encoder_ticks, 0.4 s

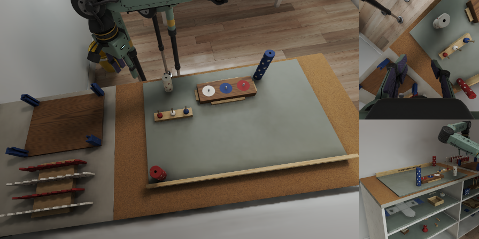R joints -26 113 64 123 57 97 -38, 476 -238 208, 0 -1 -100, 91 41 0, 58. Torso joints 618. Base. Camera 935 -267 682, -37 15 -92, 54 84 -8
1752,3331,2781,3443,2699,3152,1611,58,618,0,0,2048

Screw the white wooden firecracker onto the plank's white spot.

1621,3325,2772,3504,2692,3131,1134,58,619,0,0,2048
